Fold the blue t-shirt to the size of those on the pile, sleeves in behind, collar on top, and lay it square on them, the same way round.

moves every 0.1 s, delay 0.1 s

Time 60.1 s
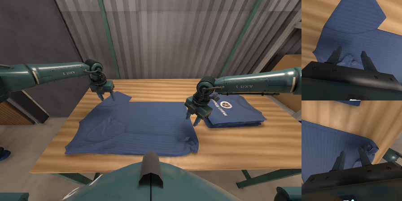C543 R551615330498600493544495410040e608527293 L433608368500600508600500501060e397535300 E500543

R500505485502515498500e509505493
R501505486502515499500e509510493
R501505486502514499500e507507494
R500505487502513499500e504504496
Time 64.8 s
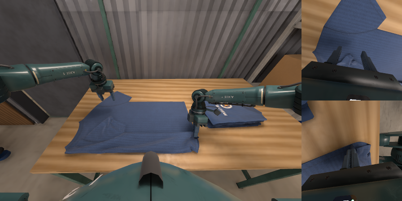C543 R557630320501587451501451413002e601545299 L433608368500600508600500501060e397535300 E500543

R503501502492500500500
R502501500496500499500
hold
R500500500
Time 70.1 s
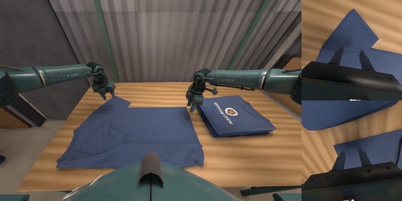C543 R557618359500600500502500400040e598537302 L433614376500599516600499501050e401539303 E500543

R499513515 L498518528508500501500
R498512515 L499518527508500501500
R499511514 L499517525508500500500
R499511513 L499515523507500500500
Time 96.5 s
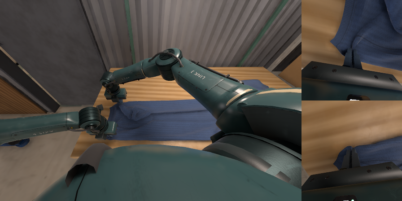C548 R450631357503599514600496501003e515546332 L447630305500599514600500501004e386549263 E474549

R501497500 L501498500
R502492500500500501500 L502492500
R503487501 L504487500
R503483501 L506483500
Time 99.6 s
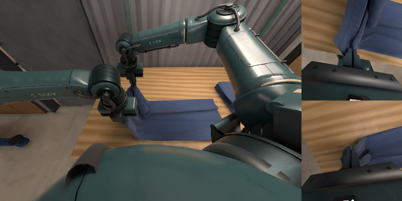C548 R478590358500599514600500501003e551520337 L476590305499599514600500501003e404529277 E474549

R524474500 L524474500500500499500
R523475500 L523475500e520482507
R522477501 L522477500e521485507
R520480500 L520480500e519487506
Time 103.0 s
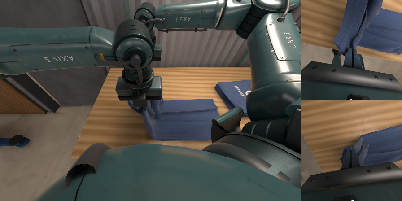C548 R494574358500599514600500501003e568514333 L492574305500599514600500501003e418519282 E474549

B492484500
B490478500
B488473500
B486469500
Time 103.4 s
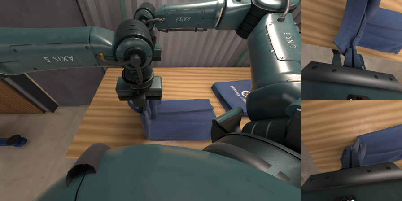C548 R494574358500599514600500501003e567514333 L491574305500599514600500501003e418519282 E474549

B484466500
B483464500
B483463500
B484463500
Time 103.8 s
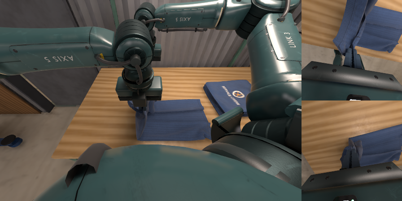C548 R493573358500599514600500501003e567514333 L491574305500599514600500501003e418519282 E474549

B484464500
B485466500
B486469500
B488473500
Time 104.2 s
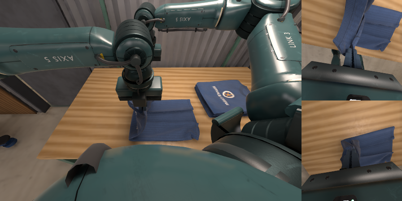C548 R493573358499599514600500501003e567514333 L491574305500599514600500501003e418519282 E474549

B490478500
B492483500
B495489500
hold
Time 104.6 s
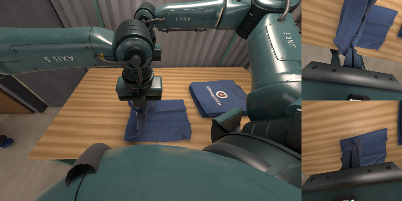C548 R493573358499599514600500501003e567514333 L491574305500599514600500501003e417519282 E474549

hold
hold
hold
hold
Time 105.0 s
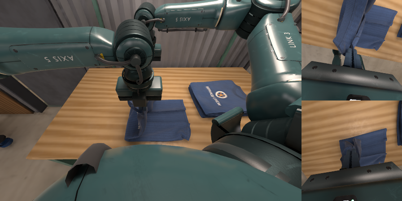C548 R494574358500599514600500501003e567514333 L491574305500599514600500501003e418519282 E474549

hold
hold
hold
hold
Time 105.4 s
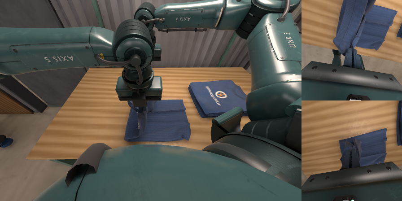C548 R493574358500599514600500501003e567514333 L491574305500599514600500501003e418519282 E474549

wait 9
R499500500
R498500500 L498500500 B499499500
R497500500 L496500500 B499497500
R495500500 L495500500 B498495500
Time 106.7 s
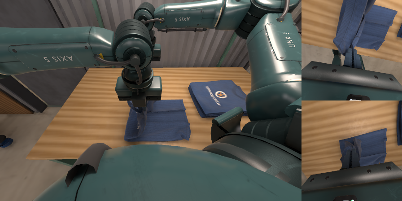C548 R493574358500599514600500501003e567514333 L491574306500599514600500501003e417519282 E474549

R494500500 L494500500 B497494500
R492500500 L492500500 B497493500
R491499499 L491500499 B496492500
R489500500 L489500500 B496490500
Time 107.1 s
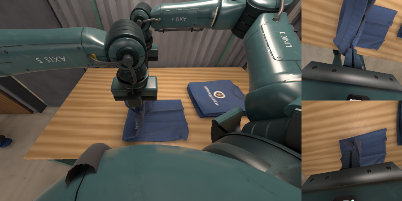C548 R490574358500599514600500501003e564514334 L488574305500599514600500501003e414520281 E474549

R488500500 L488500500 B495489500
R487499500 L487500500 B495488500
R486500500 L486500500 B494487500
R485500500 L485500500 B493486500
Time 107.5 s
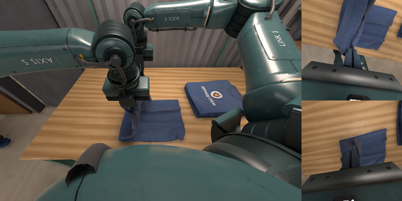C548 R484574358500599513600500501003e558514335 L482574305500599514600500501003e409520279 E474549

R485500500 L485500500 B493486499
R484499500 L484500500 B493485499
R483499500 L483500500 B493485500
R483500500 L483500500 B493484500
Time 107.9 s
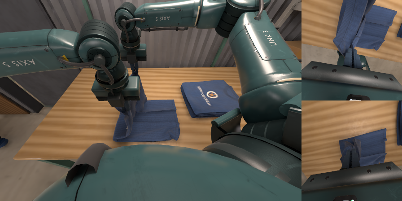C548 R478573358500599513600500501003e552514335 L476574305500599514600500501003e403521275 E474549

R483500500 L483500499 B493484500
R483500500 L483500499 B493484500
R484500500 L483500500 B493485500
R483500500 L483500500 B493485500
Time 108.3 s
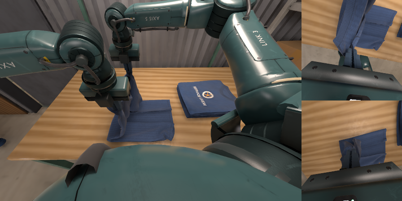C548 R471574358500599513600500501003e545514336 L468574305500599514600500501003e398522271 E474549

R484500500 L484499500 B493485500
R485500500 L485499500 B493485500
R486499500 L486500500 B494486499
R486499500 L486500499 B494487499
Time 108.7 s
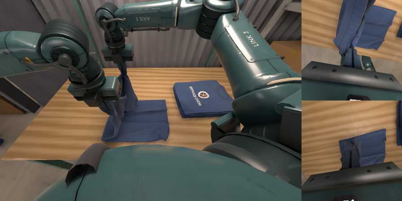C548 R464573358500599514600500501003e538515335 L462574305500599514600499501003e393523268 E474549

R486500500 L487500500 B494489500
R488501500 L488500500 B495490500
R489500499 L489500500 B496490500
R491500500 L491500500 B496491500
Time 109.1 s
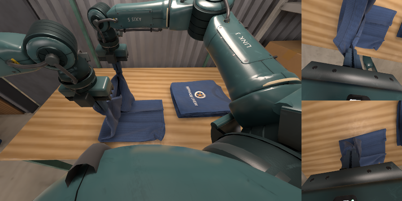C548 R459574358500599514600500501003e533515335 L457574305500599514600499501003e389524265 E474549

R493500500 L493500500 B496493500
R494499500 L494500499 B497494500
R495499500 L494500499 B498496500
R497500500 B499497500
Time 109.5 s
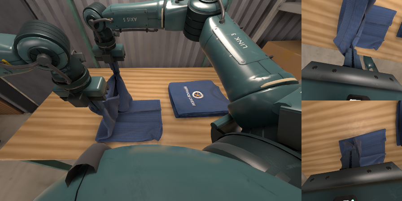C548 R456573358500599514600500502003e530515334 L454574305500599514600499501003e387524263 E474549

hold
R499500500 L499500500
hold
hold
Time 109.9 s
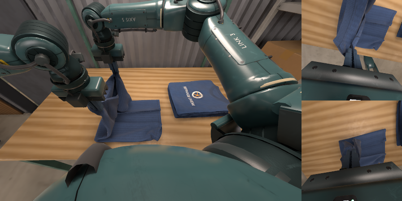C548 R456574358499599514600500501003e530515334 L454574305500599514600500501003e387524262 E474549

hold
hold
hold
hold
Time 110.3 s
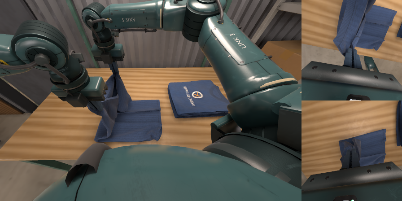C548 R456574358499599514600500501003e530516334 L454574305500599514600500501003e387524262 E474549

hold
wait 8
R504503500500500502500 L504503500500500501500
R508507499500499505500 L508507499500500503500
R512510499500499507500 L512510499500499504500
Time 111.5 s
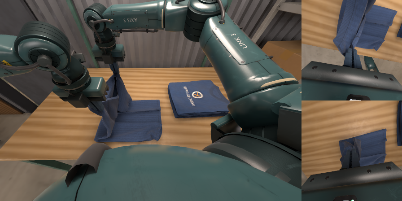C548 R458575358496599514600503502003e534516335 L455575305499599514600501501003e389524264 E474549

R514511499500499508500 L514511499500499505500
R515513499500499508500 L515512499500499505500
R516514499500499509500 L516514499500499506500
R517515499500499510500 L517515499500499506500
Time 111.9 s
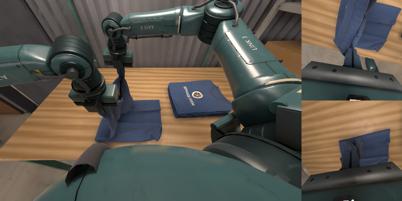C548 R464580357485598514599515503003e546519337 L461580305491599514600509503003e396524271 E474549

R518516500500498511500 L519516499500499507500
R519518499499498512500 L519518499500499507500
R520519499499498513500 L520519499500499508500
R520520500500498514500 L520519500500499508500
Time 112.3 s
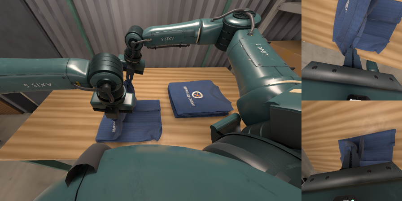C548 R471587357468594512595531506003e563526337 L469588304480597514598519504003e407525279 E474549

R519520500500498514500 L521520500500499508500
R519520500500498514500 L519520500500499508500
R518520500500498513500 L519521500500499508500
R518520501500498513500 L519521500500499508500
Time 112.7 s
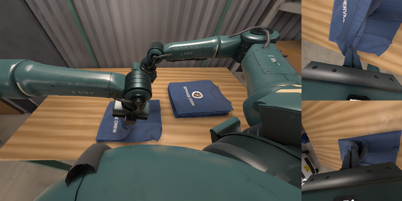C548 R479596357450586511586550508003e579535333 L477596304469594513595531506003e422528286 E474549

R517520501500498513500 L518521501500499508500
R517521501500498513500 L517520501500499507500
R516520500500498511500 L516520500500499506500
R515520500499499510500 L515520500500499505500
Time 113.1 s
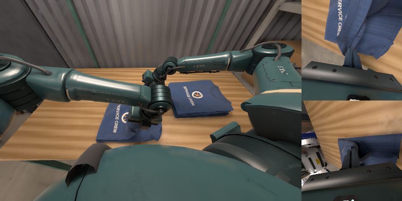C548 R486604357435576510576564511003e590542327 L484605304459590513591541507003e436532289 E474549

R514519501500499509500 L514520500500499505500
R512518501500499508500 L512518500500499505500
R511517500500499507500e505507495 L511516500500500504500e517522500
R509514500500499507500e507508493 L509514500500500503500e507537499
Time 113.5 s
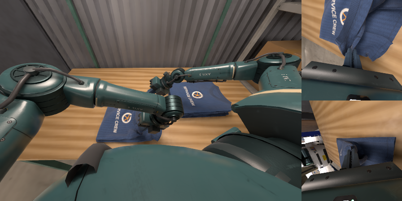C548 R492612357427568508568572511003e595546323 L489612305452587512588547508003e445539290 E474549

R508512501500499506500 L507512500500499502500e503543497
R505508500 L504507500500499502500e503528497
Le500512498
L500500500
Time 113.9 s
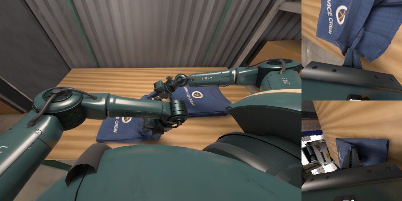C548 R494615358423564508564576511003e597549321 L492615305450586511586550509003e447551289 E474549

hold
hold
hold
R499499499
hold
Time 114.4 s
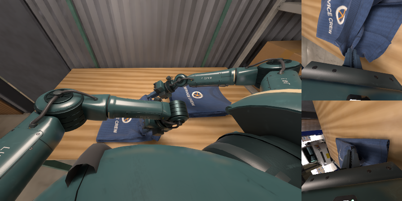C548 R494616357423564508564576512003e597549321 L492616305450586511586550509003e447551289 E474549

R499500499
hold
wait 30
R502502500 L502503500
R504505501 L504507499500500499500e501511498
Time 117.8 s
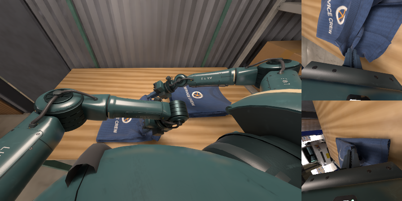C548 R494616357423564508564576512003e597549321 L492616305450586511586549509003e447552289 E474549

R507508501500500499500 L506511499500501498500e501520496
R508510501 L507513499500500498500e502523495
R508511501500500498500 L508514500500500498500e503523494
R508511502 L508514499500500498500e503523493
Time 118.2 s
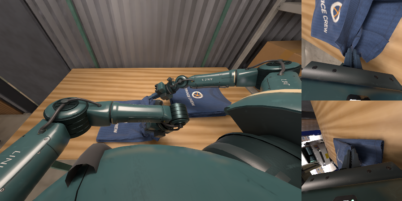C548 R497619358424565508565575512003e598550320 L495621304452587512588547508003e448560287 E474549

R507509502500501499500 L506512499500501498500e502519494
R506508501500501499500 L505509499e503514495
L503505500500500499500e501508497
Le501505498
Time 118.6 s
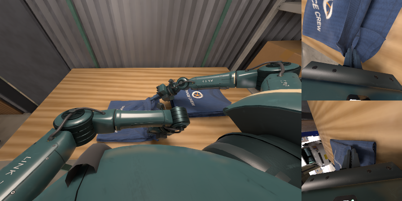C548 R499623358425566508567574511003e598551320 L497625304454588512589545508003e449566285 E474549

hold
hold
hold
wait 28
R501499500500500499523 L502499500500500499523
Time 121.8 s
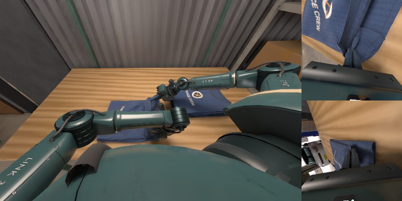C548 R499623358426566508567574511003e598551320 L497625304454588512589545508003e449567284 E474549

R502497500500500498500 L503498500500500498500
R503496500500500498500 L504498500500501497500e499495502
R503497500500500498500 L503498500e499492503
L502498500500500499500
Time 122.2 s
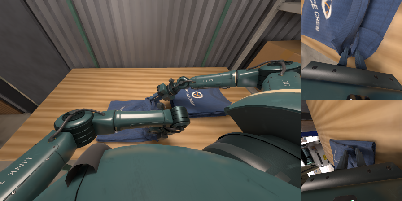C548 R500621358427568508568572511026e598550320 L498624304457589512590542507026e448565285 E474549

R500499500500500499500
R500500500
hold
hold
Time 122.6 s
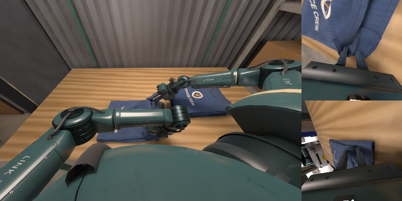C548 R500621358428569508569571511026e598549320 L499624304457590512590542507026e448565285 E474549

hold
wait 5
R504500500500501497509 L504500500500500498509
R508500500500501494500 L508500500500501496500
R512498500500501492500 L511499500500501494500
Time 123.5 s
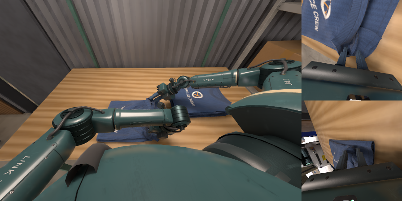C548 R501621358430571509571569511033e599548320 L500624304459590512591540507035e448565285 E474549

R513498500500501491500 L512499500500501493500
R513498500500502489500 L512498501500501492500
R513497500500502488500 L512497501500501492500
R512493500500502487500 L511496501501501491500
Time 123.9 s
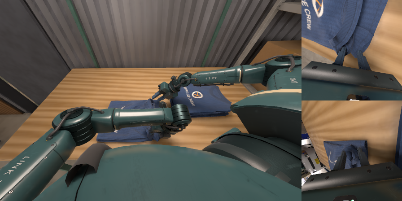C548 R506620358440580510580559509035e599545320 L504623304469594513595531506035e447565285 E474549

R510490500500502486500 L511495500501501491500
R508485500500502486500 L510490501500502491500
R507482500500502485500 L509485501500502490500
R505479500500502485500 L507482501500501490500
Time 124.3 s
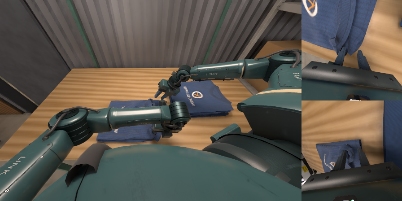C548 R511615359457590512590542507035e598541321 L509620305481597514598518504035e444565285 E474549

R501480500500502486500 L505480501500501491500
R498481499500502487500 L501479501500501493500e489498500
R495482499500501487500 L497479501500501495500
R492483500500501488500e477486515 L493481500500501496500e485490502
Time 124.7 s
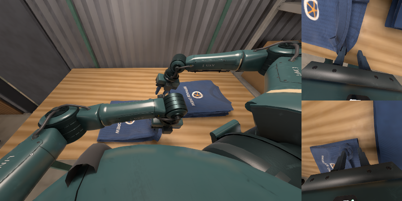C548 R511607358477596513597523504035e592537326 L510611305493599514600507502035e439564285 E474549

R490485500500501489500 L490481500500500497500e482482504
R489486500500502490500 L487481500500500497500e482483503
R489488500500502491500 L486482500500500498500
R489490500500501492500 L487485500500501498500e484488500
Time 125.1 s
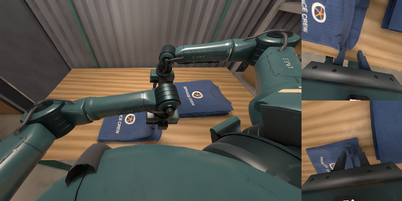C548 R507601359492599514600508502035e582532332 L506603305498599514600502502035e432557286 E474549

R491492500500500494500 L489488499e485482501
R495495499500500496500 L493493500500500499500e491486501
R498498499
R500500500 L500500500
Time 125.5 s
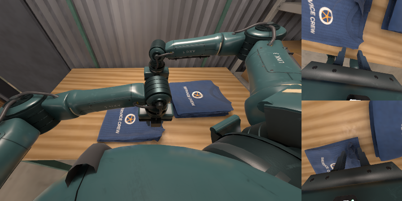C548 R504598358500599514600500502035e576530334 L502599305500599514600500501035e428553287 E474549

hold
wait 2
R500501500
R501501501
hold
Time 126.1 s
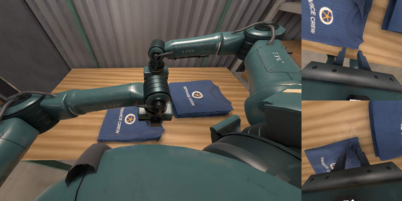C548 R504598358500599514600500502035e576530334 L502599305500599514600500502035e428553287 E474549

hold
hold
hold
R491501500501500500517 L491500500501500500517
R482501499 L482500499
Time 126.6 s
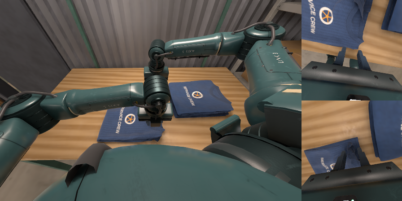C548 R503598359500599514600500502036e575530334 L501599305500599514600500501042e426553286 E474549

R473501499502500499500 L474501499501500499500
R470501500502501499500 L471502499502500499500
R467503500502501499500 L467503499502500499500
R464504500503500499500 L463504499503501499500
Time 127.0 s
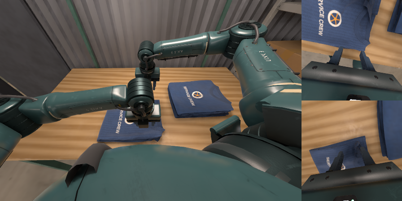C548 R491599358501599517600499501052e563530338 L489600304501599517600499501052e414553282 E474549

R461506500503500499500 L461505499503501499500
R459507499503500499500 L459506498503500499500
R458509499503500499500 L458507499503500499500
R458510499503500499500e453504499 L457509499503500499500
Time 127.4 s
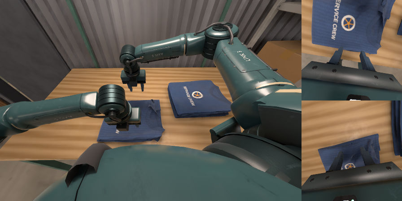C548 R474602358503598521600496501052e546532339 L472602304503598521600496501052e398553272 E474549

R459512500504500499500e454503496 L458510499503500499500
R459512500504500498500e455506493 L459511499503500499500
R462515500503501498500 L461514499503501498500
R463517499503501498500 L463517499502501498500
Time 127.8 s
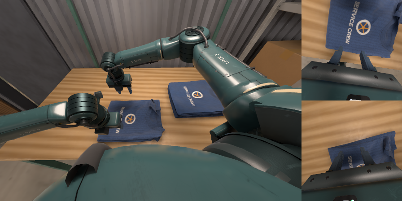C548 R457607358506597525600494500052e527535337 L455607303506596526600494500052e384555258 E474549

R467519499503501499500 L466519499502500498500
R469520499503500499500 L469520500503500499500
R473520500503500499500 L473520500503501499500
R476519500502500499500 L476519500502501499500
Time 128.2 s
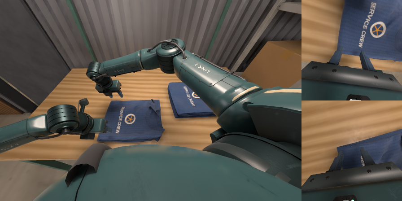C548 R444615357509595529600491499052e511541331 L443615303509595529600492498052e376557244 E474549

R481517500502500499500 L480517500502500499500
R485514500502500499500 L484515500
R491508500 L490509500
R496503500
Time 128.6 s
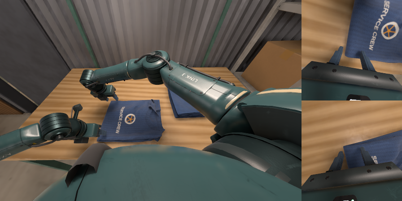C548 R438621357510595531599490498052e503546325 L436621303510595531600490498052e374558238 E474549

hold
hold
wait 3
R500499501
hold
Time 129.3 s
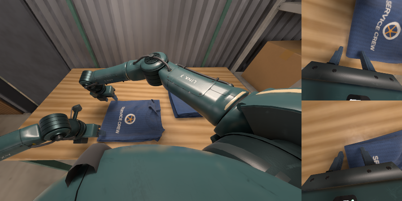C548 R437621357510595531599490498052e503546325 L436621303509595531600491498052e374558238 E474549

hold
hold
R500503500 L501503500
R500506500 L501506501
R499509499 L501508501
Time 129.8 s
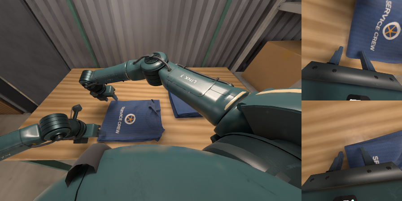C548 R437622357510595531599490498052e502547325 L436622303509595531600491498052e374559238 E474549

R499510499 L501509501
R499512499 L502511501
R499512500 L502512501
R499512499 L502511501
